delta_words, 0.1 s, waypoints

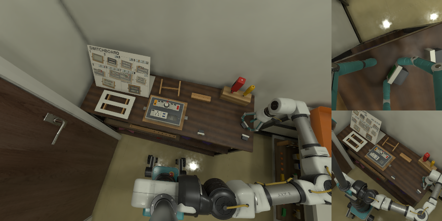R 554 938 267, -4 100 -2, -90 -5 -43, 50, tips 0 -31 199, 28 16 199, -28 16 199. Base. Camera 954, -1 93 36, 100 1 0

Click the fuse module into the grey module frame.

R right 0 ccw 1 close 30t500513497i483491495m517491495
